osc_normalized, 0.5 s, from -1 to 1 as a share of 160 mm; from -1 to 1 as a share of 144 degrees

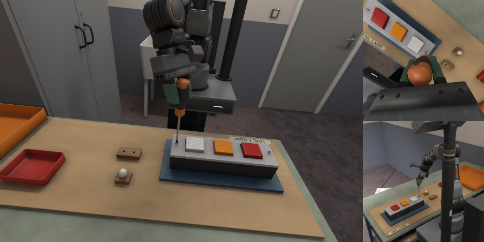R 463 -43 239, 26 27 -93, 72 -70 0, 32. Base. Camera 880 -28 461, -81 0 -58, -7 99 8

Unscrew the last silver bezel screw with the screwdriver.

[0.048, -0.015, -0.002, 0.002, 0.001, 0.420, 0.97, 0.000, 0.000, 0.000]
